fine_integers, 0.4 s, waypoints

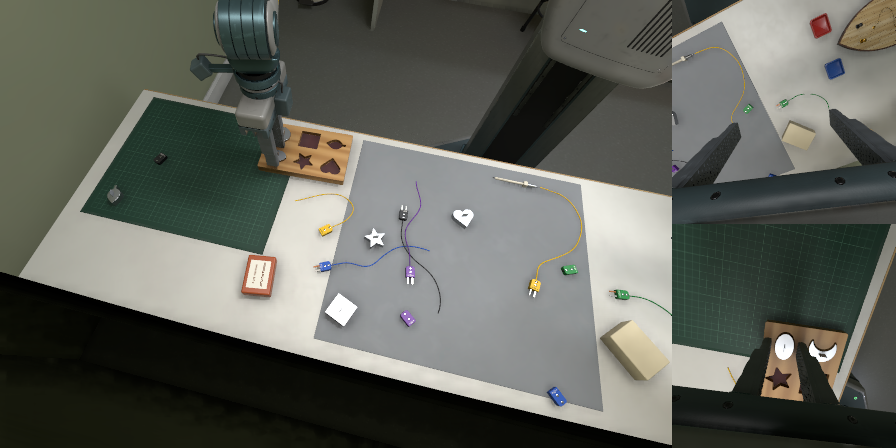R 551 -494 816, 0 0 -100, -95 -31 0, 36. L 480 205 971, 0 0 -100, 0 100 0, 128. Base. Camera 864 -200 1359, -38 -18 -91, -48 88 3
55149,-49372,81600,-25435,18424,22,3624,47978,20456,97075,-8,-31395,-14,12800,0,0,0

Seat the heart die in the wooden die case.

55007,-48891,83850,-25434,18424,-1,3616,47979,20467,97074,-9,-31404,1,12800,0,0,0
